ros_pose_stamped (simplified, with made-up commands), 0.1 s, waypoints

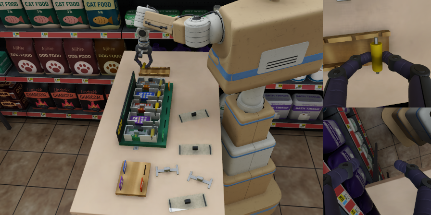R 326 -189 177, -1 0 -100, -70 71 1, 54, tips 0 -36 146, 0 35 146. L 476 420 56, 5 10 -99, 42 90 11, 11, tips 0 14 146, 0 -14 146. Base. Camera -806 622 1051, 67 -15 -72, -28 -96 -6
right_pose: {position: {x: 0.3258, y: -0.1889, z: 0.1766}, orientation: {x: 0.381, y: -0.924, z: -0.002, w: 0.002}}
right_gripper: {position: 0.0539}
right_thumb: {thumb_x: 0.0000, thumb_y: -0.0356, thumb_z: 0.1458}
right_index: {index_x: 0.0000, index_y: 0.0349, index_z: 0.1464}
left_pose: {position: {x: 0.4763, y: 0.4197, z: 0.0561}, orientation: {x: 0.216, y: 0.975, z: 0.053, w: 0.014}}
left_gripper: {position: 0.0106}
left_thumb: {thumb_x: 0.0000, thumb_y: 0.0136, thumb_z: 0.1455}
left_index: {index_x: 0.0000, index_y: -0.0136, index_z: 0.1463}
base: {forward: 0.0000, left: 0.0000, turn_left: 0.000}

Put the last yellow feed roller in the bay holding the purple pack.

right_pose: {position: {x: 0.3253, y: -0.1888, z: 0.1769}, orientation: {x: 0.377, y: -0.926, z: 0.000, w: 0.001}}
right_gripper: {position: 0.0534}
right_thumb: {thumb_x: 0.0000, thumb_y: -0.0351, thumb_z: 0.1458}
right_index: {index_x: 0.0000, index_y: 0.0357, index_z: 0.1464}
left_pose: {position: {x: 0.4670, y: 0.4106, z: 0.0746}, orientation: {x: 0.257, y: 0.964, z: 0.063, w: 0.027}}
left_gripper: {position: 0.0000}
left_thumb: {thumb_x: 0.0000, thumb_y: -0.0021, thumb_z: 0.1387}
left_index: {index_x: 0.0000, index_y: 0.0103, index_z: 0.1354}
base: {forward: 0.0001, left: -0.0001, turn_left: 0.000}
